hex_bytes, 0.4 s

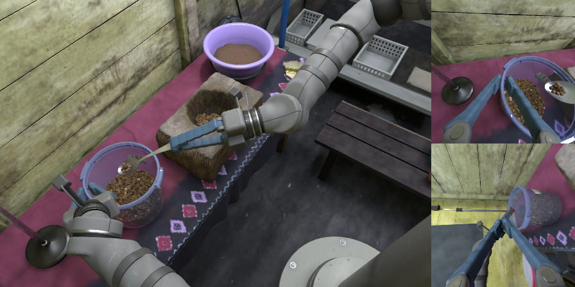R -100 590 419, -96 24 -14, 20 94 27, 0. L -320 691 353, -42 61 67, 85 0 53, 9. Camera 850, -2 81 58, 100 2 0

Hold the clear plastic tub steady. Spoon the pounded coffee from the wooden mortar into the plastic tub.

8306F18A04D26C6695FFF800800800800800800FFF
